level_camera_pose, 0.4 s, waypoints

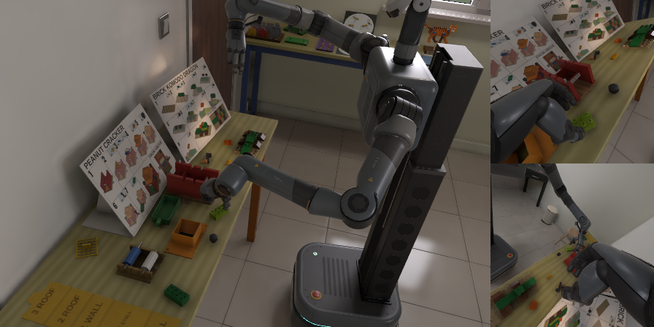R 18 635 1472, -1 100 0, 1 0 -100, 31, tips 17 23 124, 26 71 125, 6 70 124, -13 40 67. L -24 922 1040, 16 97 18, 74 0 -67, 46, tips 17 -15 124, 26 -78 125, 6 -78 125, -13 -40 67. Camera 977, 4 59 81, 100 -7 0
R504659618499600500501500400031t500500500i500500500m500500500r500500500 L494730510516597518574500433046t500500500i500500500m500500500r500500500

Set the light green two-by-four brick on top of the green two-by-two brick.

Rm500499500 L494739510516597518575500433047
